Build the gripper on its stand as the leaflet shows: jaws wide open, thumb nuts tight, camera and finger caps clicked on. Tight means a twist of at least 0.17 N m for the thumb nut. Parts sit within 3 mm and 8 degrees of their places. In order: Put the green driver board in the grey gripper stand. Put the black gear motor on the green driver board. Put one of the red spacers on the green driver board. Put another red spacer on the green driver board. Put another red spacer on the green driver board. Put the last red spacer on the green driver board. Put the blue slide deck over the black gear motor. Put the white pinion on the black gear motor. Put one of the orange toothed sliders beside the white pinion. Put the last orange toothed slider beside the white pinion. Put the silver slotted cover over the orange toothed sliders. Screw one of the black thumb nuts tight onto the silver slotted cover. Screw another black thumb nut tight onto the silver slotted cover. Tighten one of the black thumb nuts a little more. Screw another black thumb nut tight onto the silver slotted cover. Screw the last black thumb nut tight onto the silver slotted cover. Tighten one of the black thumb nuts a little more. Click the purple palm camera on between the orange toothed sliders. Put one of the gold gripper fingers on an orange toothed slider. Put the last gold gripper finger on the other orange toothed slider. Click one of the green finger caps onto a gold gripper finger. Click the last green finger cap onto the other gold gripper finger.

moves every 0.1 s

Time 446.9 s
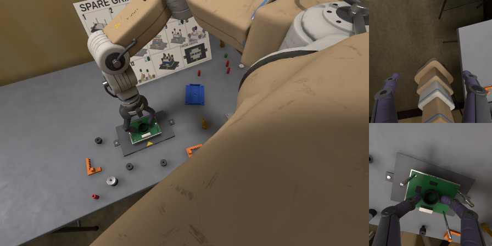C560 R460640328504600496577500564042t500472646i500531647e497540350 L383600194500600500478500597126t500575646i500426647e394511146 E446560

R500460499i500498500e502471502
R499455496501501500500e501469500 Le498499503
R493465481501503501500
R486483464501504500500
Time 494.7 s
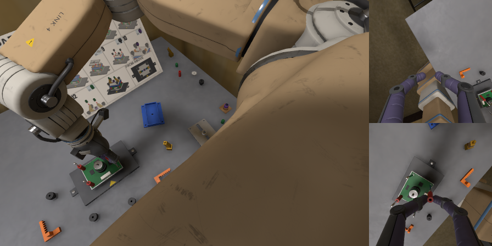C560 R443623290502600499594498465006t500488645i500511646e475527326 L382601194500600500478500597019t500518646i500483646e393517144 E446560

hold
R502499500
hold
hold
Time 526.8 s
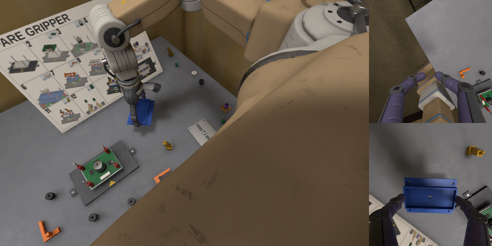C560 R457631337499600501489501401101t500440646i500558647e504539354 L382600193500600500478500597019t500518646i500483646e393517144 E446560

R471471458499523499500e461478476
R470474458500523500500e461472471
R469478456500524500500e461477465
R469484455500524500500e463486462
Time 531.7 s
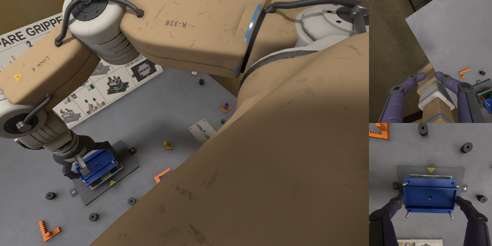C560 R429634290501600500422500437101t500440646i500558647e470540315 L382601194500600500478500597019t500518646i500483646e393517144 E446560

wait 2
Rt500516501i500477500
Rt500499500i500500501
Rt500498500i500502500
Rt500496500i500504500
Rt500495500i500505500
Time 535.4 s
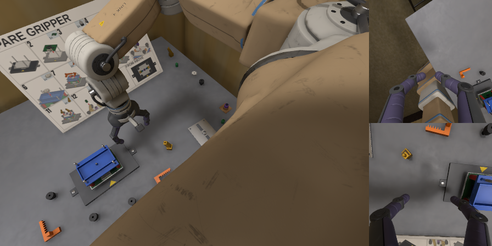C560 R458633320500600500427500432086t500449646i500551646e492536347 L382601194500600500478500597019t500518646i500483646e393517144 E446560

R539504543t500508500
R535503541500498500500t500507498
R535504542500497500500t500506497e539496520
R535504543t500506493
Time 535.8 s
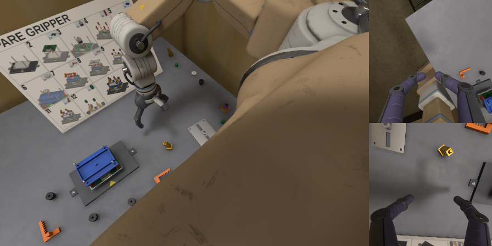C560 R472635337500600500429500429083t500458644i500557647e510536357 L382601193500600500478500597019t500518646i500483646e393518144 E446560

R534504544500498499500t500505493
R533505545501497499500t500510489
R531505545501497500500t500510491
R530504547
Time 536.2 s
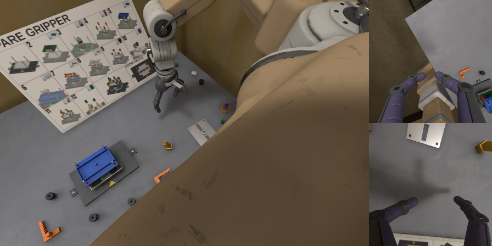C560 R485638356500600500432500427071t500470631i500557647e526536362 L382601193500600500478500597019t500518646i500483646e393517144 E446560

R528504546500498500500e530507503
R527505548500497500500t500501499e522506502
R526506548501497500500t500500503i500496501
R524505549501497500500t500500507i500482501
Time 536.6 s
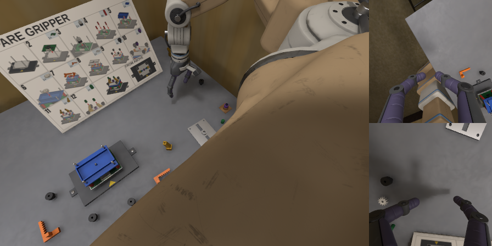C560 R496640376500600500435500424068t500471632i500555647e537537363 L382600193500600500478500597019t500518646i500483646e393517144 E446560

R524506549501497500500t500494505i500490500
R523505548t500501496i500490497
R524505548501498500500i500490488
R521506544501498500500i500488485
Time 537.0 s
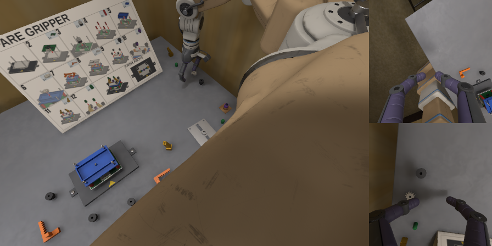C560 R505643396500600499437499422049t500472631i500537640e536540363 L382600193500600500478500597019t500518646i500483646e393517143 E446560

R519506540501498500500i500489488e478522496
R512508526501498500500i500491494
R507510513t500500505i500493499
R503507505t500493505i500499499
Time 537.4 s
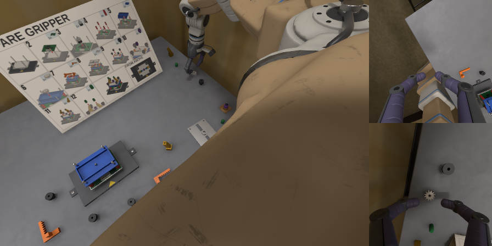C560 R510647406500600499439499421039t500471633i500527632e528548361 L382600193500600500478500597019t500518646i500483646e393517143 E446560

Rt500498499i500499499
Rt500501496
R500498499501500500500
Rt500502499
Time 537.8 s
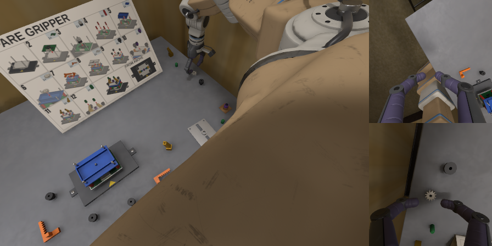C560 R510647407500600500439500421040t500470630i500527631e528549361 L382600193500600500478500597019t500518646i500483646e393517143 E446560

Rt500503500
hold
hold
hold
R500498497
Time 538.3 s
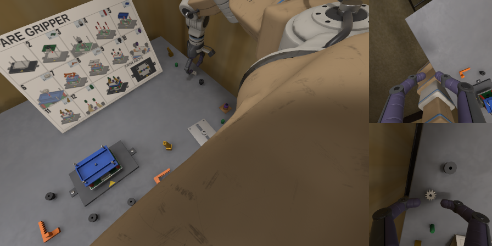C560 R510647407500600500439500421037t500473630i500527631e528549361 L382600193500600500478500597019t500518646i500483646e393517143 E446560

hold
hold
hold
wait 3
R502504498
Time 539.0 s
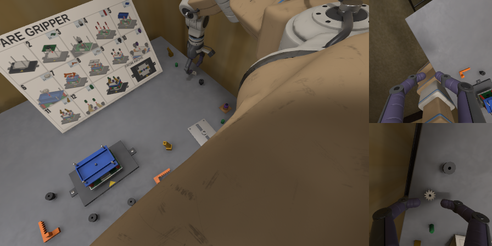C560 R510647406500600500439500421037t500473630i500527631e528548361 L382600193500600500478500597019t500518646i500483646e393517143 E446560

R502510498
R501513498
R501511498
R501509499
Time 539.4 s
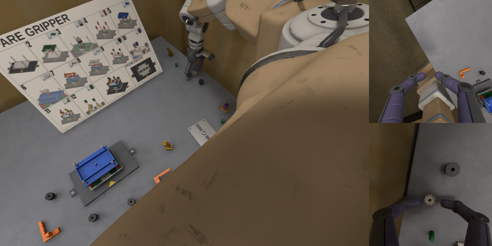C560 R510652406500600500439500421037t500473630i500527631e526553360 L382600193500600500478500597019t500518646i500483646e393517143 E446560

R501505499
R501502498
hold
hold
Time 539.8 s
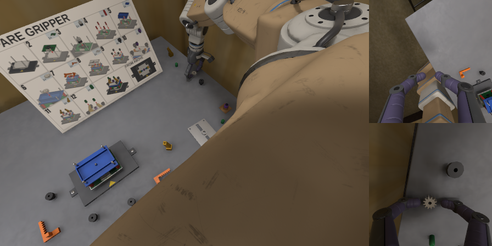C560 R510654406500600500439500421037t500473630i500527631e525555359 L382600193500600500478500597019t500518646i500483646e393517143 E446560

Rt500504500i500495500
hold
Ri500495500
Rt500503500i500495500
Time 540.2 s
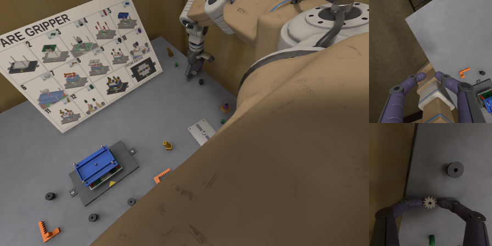C560 R510654406500600500439500421028t500477630i500521631e525555359 L382600193500600500478500597019t500518646i500483646e393517143 E446560

Ri500495500
Rt500503500i500495500
Rt500503500i500495500
Rt500499500i500499500
Rt500502498i500495497
hold
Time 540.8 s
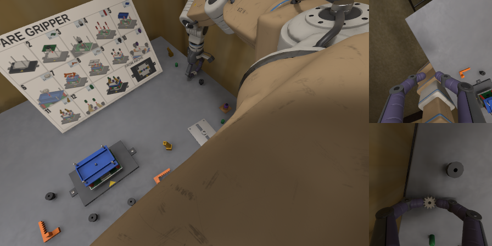C560 R510654406500600500439500421021t500479630i500517630e525555359 L382600193500600500478500597019t500518646i500483646e393517144 E446560

Rt500504498i500495498
Ri500494498
Rt500505498i500493497
Rt500506498i500492497
hold
Rt500507497i500490496
R500499499500501500500i500489495
Rt500508496i500488494
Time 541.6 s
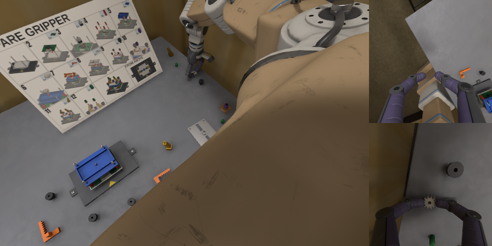C560 R510654406500600500439500421021t500480630i500516631e525555359 L382600193500600500478500597019t500518646i500483646e393517144 E446560

hold
Rt500509495i500486493
hold
Rt500510495i500485492
R500497497
R498487493t500511494i500483491
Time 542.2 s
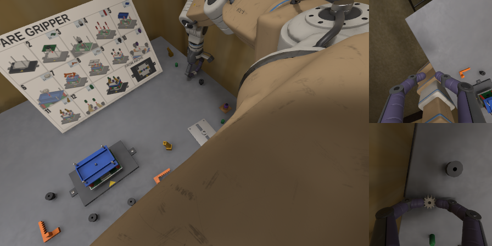C560 R510654406500600500438500421020t500480631i500516631e525555359 L382600193500600500478500597019t500518646i500483646e393517144 E446560

R493477487500501500500t500510495i500485492
R483477474500502500500t500509495i500487493
R473483461500503500500t500508496i500488494
R468487454500503500500t500509495i500487493
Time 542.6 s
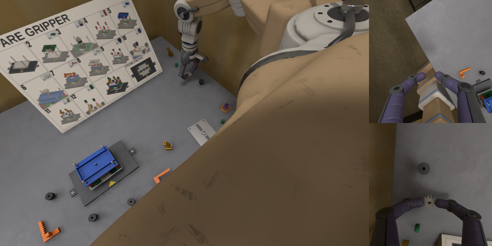C560 R501646395500600501436501423020t500480631i500516631e533546362 L382600193500600500478500597019t500518646i500483646e393517143 E446560

R466488452499503500500t500510495i500485492
R467489453499503500500t500511494i500484491
R468489454499503500500t500512494i500483491e486494499
R467489453499503500500
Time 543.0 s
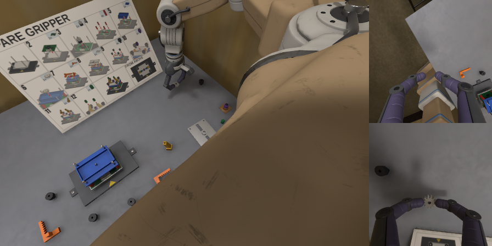C560 R488642376500600501433501426020t500480631i500516631e532543362 L382601193500600500478500597019t500518646i500483646e393517144 E446560

R467489454499503500500
R468489454499503500500
R468489454499503500500
R468489453499502500500
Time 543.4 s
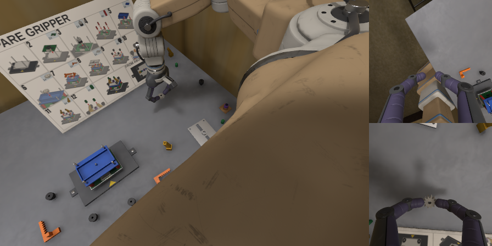C560 R473638357500600501429500429020t500480631i500517631e522543361 L382601193500600500478500597019t500518646i500483646e393517144 E446560

R468489454499502500500
R468489454499503500500t500510494i500485491e460497486
R468489455500503500500t500509495i500486492e458490483
R468489455500503500500t500507496i500488494e457490479
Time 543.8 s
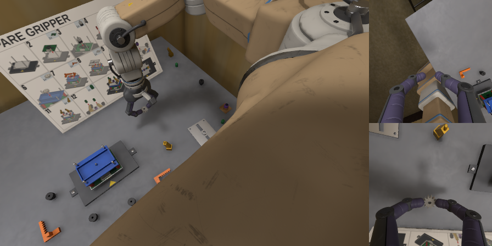C560 R460634338500600501427501432020t500480631i500517631e507541356 L382601193500600500478500597019t500518646i500483646e393517144 E446560

R468489454499503500500i500489494e456491475
R467489454499503500500e457491471
R468489455500503501500e459488468
R468488455500503501500e460486464
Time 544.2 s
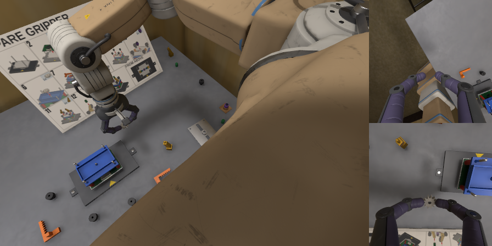C560 R446630319500600500424501435020t500480631i500517631e489537344 L382601193500600500478500597019t500518646i500483646e393517144 E446560

R469488456500503500500
R468489455499503500500e466492457
R468490455499503501500e470492455
R472495460500502501500
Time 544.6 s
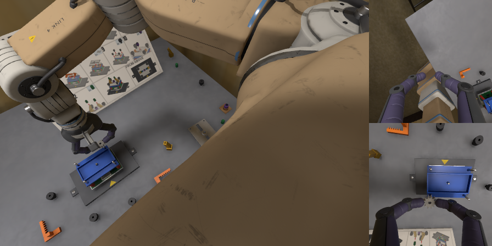C560 R432626301501600500421500439020t500480631i500517631e475533327 L382601194500600500478500597019t500518646i500483646e393517144 E446560

R477502466500502501500
R485509478
R494514490500501501500i500488493
R500510498t500508496i500487493
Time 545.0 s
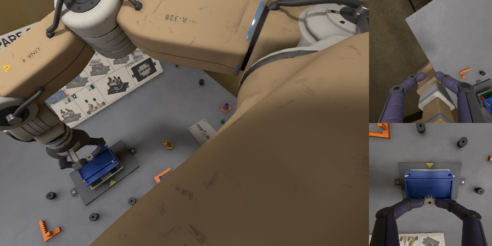C560 R427630293501600500420500440020t500480631i500517631e470536315 L382601194500600500478500597019t500518646i500483646e393517144 E446560

hold
hold
Rt500506497i500489494
Rt500505497i500491495
hold
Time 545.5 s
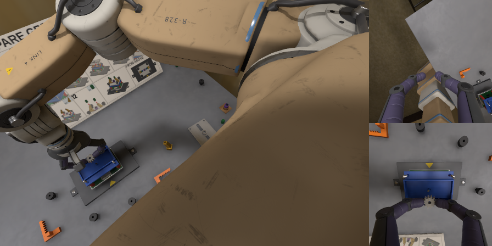C560 R426631293500600500420500440020t500480631i500516631e470537315 L382601194500600500478500597019t500518646i500483646e393517144 E446560

R502499501
R503499502
hold
R502499501
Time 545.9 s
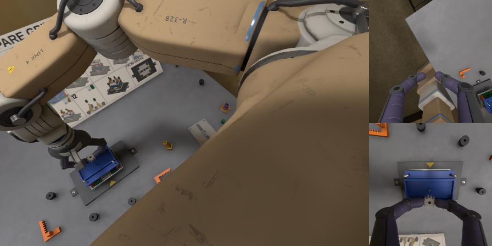C560 R427631293500600500420500440020t500480631i500516631e470537315 L382601194500600500478500597019t500518646i500483646e393517144 E446560

hold
hold
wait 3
R505500496
R508501492
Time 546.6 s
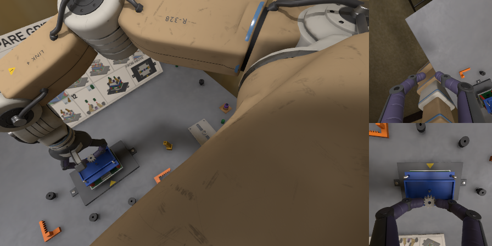C560 R427631292500600500420500440020t500480631i500516631e470537315 L382601194500600500478500597019t500518646i500483646e393517144 E446560

R509503491
R507504493
R505503497
R503501499
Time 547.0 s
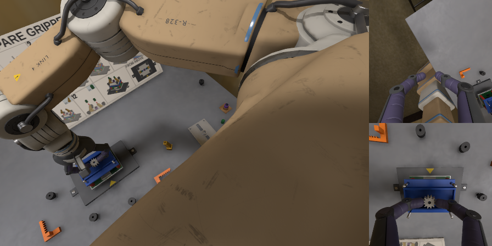C560 R429633290500600500420500440020t500480631i500516631e470539316 L382601194500600500478500597019t500518646i500483646e393517144 E446560

hold
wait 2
R502501500
R502503500
R501504500
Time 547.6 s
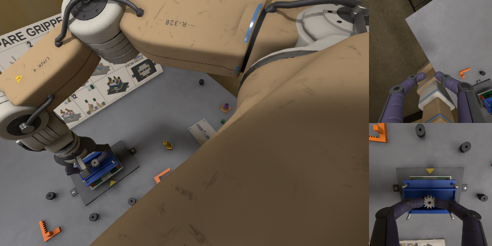C560 R429634290500600500420500440020t500480631i500516631e470540315 L382601194500600500478500597019t500518646i500483646e393517144 E446560

R501504500
R502504501
R502504501
hold
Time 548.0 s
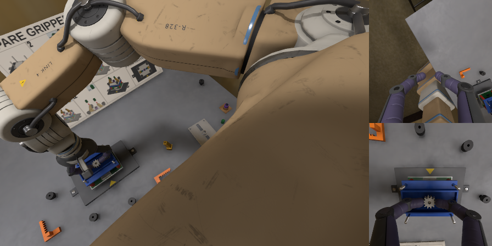C560 R429636290500600500420500440020t500479631i500516631e470541315 L382601194500600500478500597019t500518646i500483646e393517144 E446560

R502500500
hold
hold
Rt500503499i500495498
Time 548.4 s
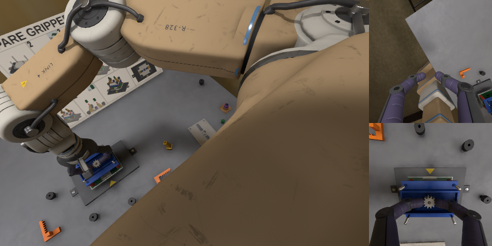C560 R429637290500600500420500440020t500479631i500516631e470541315 L382601194500600500478500597019t500518646i500483646e393517144 E446560

Rt500500501i500499500
Rt500498500i500502500
Rt500495500i500505500
Rt500495500i500505500
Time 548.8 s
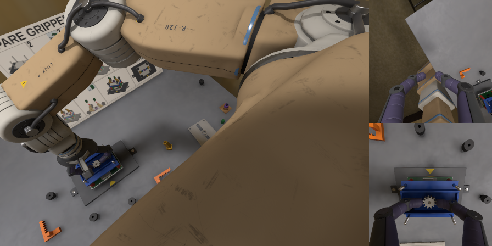C560 R429637290500600500420500440027t500476631i500519631e470541315 L382601194500600500478500597019t500518646i500483646e393517144 E446560

Rt500498500i500505500
Rt500501499
hold
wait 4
E507500
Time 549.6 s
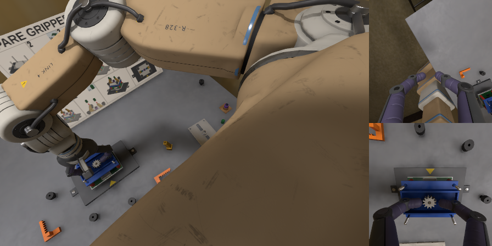C560 R429637290500600500420500440030t500476630i500523631e470541315 L382601194500600500478500597019t500518646i500483646e393517144 E446560

E530500
E564500
E598500
E623500
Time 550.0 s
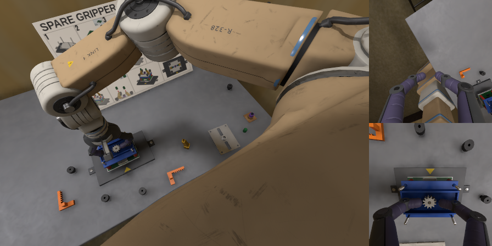C560 R447637306500600500407500463030t500476630i500523631e493541319 L376601225500600500504500600019t500518646i500483646e374517175 E461560

E634500
E627500
E604500
E568500
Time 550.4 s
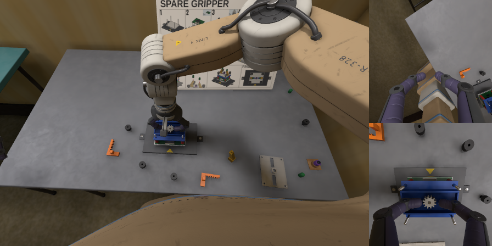C560 R489637321500600500401500513030t500476630i500523631e535541311 L388601286500600500552500585019t500518646i500483646e361517243 E490560

hold
hold
R501499499
hold
hold
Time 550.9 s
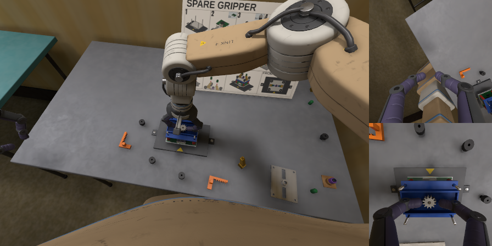C560 R496637322500600500402500521030t500476630i500523631e542541307 L393601294500600500559500581019t500518646i500483646e363517254 E495560

hold
R506486498 L512506503500498500500t500503500i500498500
R514475497 L523515507500495500500
R530473496500499500500e530480511 L534523511500492500500t500502500
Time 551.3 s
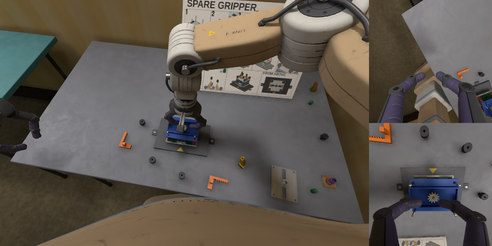C560 R500631321500600500402500521030t500476630i500523631e546538309 L399605297500600500555500583023t500520646i500481646e365517259 E495560

R545479494e543480511 L539526513501491500500
R553481493e551483510 L543529514501490500500
R556481493499499499500e552484505 L544530514501490500500
R555481493499498499500e550478500 L543530514501490499500
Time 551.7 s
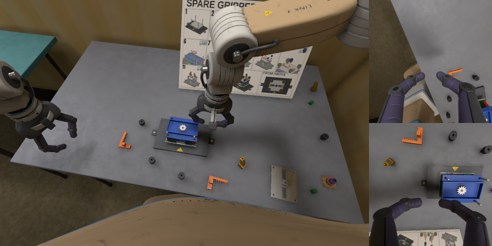C561 R521623319500600501402500520030t500476630i500523631e565530312 L416618303500600499543501590023t500520646i500481646e375521276 E495560

R555482493e548477495 L543531514501490499500
R555482492499499500500e552481491 L543531515501490500500
R556482492499499500500e553484486 L544531515501490500500
R555481493e551487482 L540528514501490500500
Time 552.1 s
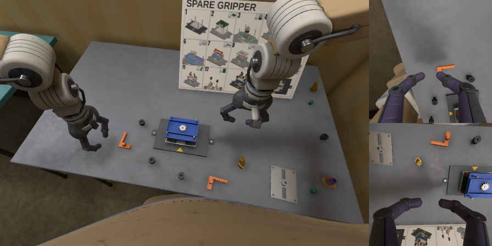C561 R543615316499600501402499518030t500476630i500523631e587521308 L433631309500600499530501595023t500520646i500481646e391529290 E495560

R555482492499499499500e551489478 L535527511501491499500
R554481493499498499500 L524521508501494499500
R555481492 L513518504501497500500
R553482493500499499500 L504510501
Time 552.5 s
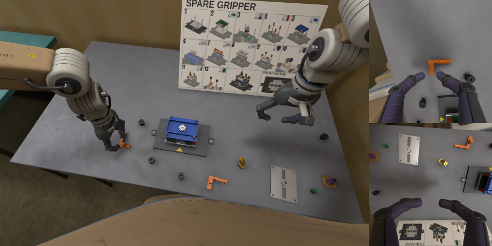C561 R565608313499600500401499516030t500476630i500523631e608518297 L442641312500600499523501597023t500520646i500481646e401538296 E495560

R552482493500499499500e538490464
R550483493e532491464
R544484494499499499500
R534487495
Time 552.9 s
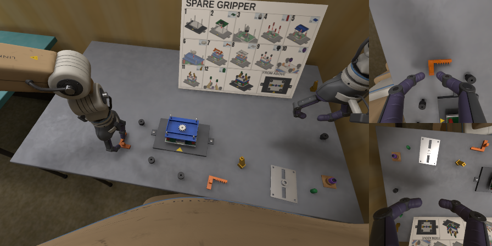C560 R585602311499600500401499514030t500476630i500523631e624516282 L441641312500600500523500597023t500520646i500481646e402539296 E495560

R524490497
R512495498
hold
hold
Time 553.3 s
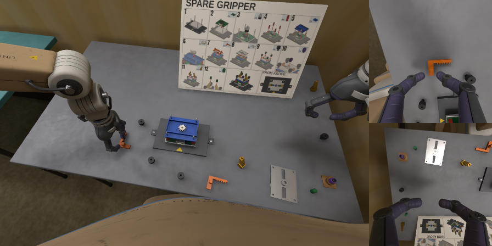C561 R590601311500600500401500514030t500476630i500523631e627517277 L441641312500600500523500597023t500520646i500481646e401539296 E495560

hold
hold
R499498498
R498498498
R497498499
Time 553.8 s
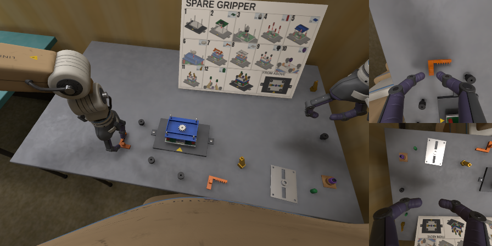C561 R589600311500600500401500514030t500476630i500523631e627517277 L441641312500600500523500597023t500520646i500481646e401539296 E495560

hold
R499498499
hold
hold
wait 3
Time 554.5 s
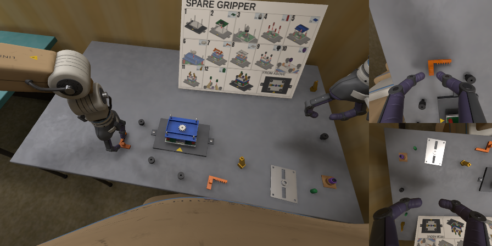C561 R589600311500600500401500514030t500476630i500523631e627517277 L441641312500600500523500597023t500520646i500481646e401539296 E495560

L499505500500499499500
L498511500
L498513500501499500500
L499511500
